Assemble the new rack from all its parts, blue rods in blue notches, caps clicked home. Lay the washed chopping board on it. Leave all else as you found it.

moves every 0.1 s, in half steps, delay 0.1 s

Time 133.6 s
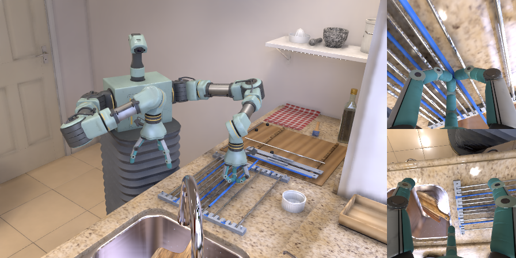C525 R468676556500600500595500530142t500418647i571541647m429541647e406641536 L548713571504600497583495444004t500515632i506496633m494496632e569636638

hold
L497500502500500500500
hold
hold
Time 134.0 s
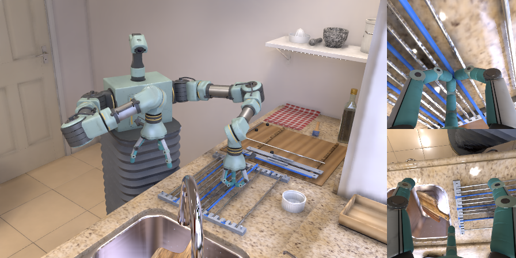C525 R469676556500600500595500530142t500418647i571541647m429541647e406641536 L548716571504600497583495444004t500515632i506496633m494496632e569638637

L500504503502500499500
L501512504503500498500
L499516506
L498516504
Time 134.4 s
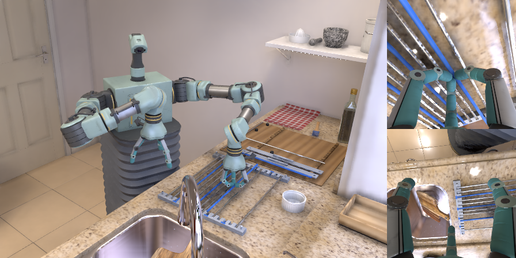C525 R469676556500600500595500530142t500418647i571541647m429541647e406641536 L548717571504600497583495444004t500515632i506496633m494496632e569638637

L497510500
L495506496
L495504496
L496506498498500501500
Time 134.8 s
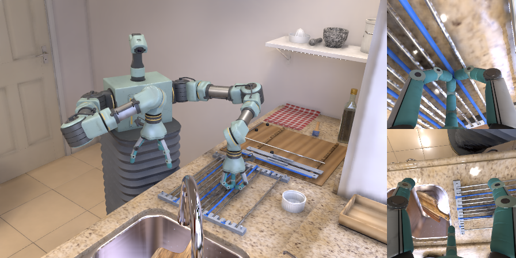C525 R469676556500600500595500530142t500418647i571541647m429541647e406641536 L548719571505600498582495444004t500515632i506496633m494496632e568639636

L498504501
L498504501497500502500
hold
hold
